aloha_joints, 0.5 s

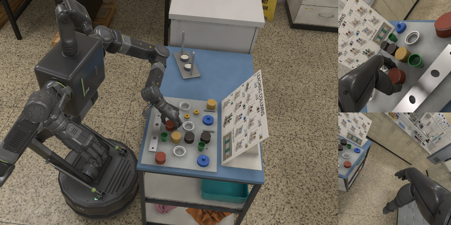R joints 122 88 -61 119 -81 107 -148, 302 -401 426, 0 0 -100, 100 0 0, 96, tips 15 -12 123, 21 106 124, 4 106 125, -13 107 122, -28 104 102. L joints 59 34 -79 119 23 -91 71, 438 95 39, 1 12 -99, -100 8 0, 44, tips 15 -17 124, 24 -75 125, 6 -76 125, -10 -41 58, -21 -40 53. Torso joints 257. Base. Camera 708 -855 1283, -18 63 -76, 95 32 3
[1.033, 0.595, -1.372, 2.071, 0.403, -1.588, 1.239, 0.45, 0.015, -0.017, 0.124, 0.024, -0.075, 0.125, 0.006, -0.076, 0.125, -0.010, -0.041, 0.058, -0.021, -0.040, 0.053, 2.121, 1.540, -1.063, 2.078, -1.406, 1.873, -2.582, 1.00, 0.015, -0.012, 0.123, 0.021, 0.106, 0.124, 0.004, 0.106, 0.125, -0.013, 0.107, 0.122, -0.028, 0.104, 0.102, 0.257, 0.000, 0.000, 0.000]

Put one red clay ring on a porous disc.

[1.015, 0.858, -1.289, 2.240, 0.476, -1.553, 1.213, 0.30, 0.015, -0.032, 0.122, 0.023, -0.068, 0.124, 0.006, -0.068, 0.123, -0.010, -0.043, 0.056, -0.021, -0.041, 0.052, 2.121, 1.541, -1.064, 2.079, -1.407, 1.872, -2.583, 1.00, 0.015, -0.012, 0.123, 0.021, 0.106, 0.124, 0.004, 0.106, 0.125, -0.013, 0.107, 0.122, -0.028, 0.104, 0.102, 0.257, 0.000, 0.000, 0.000]
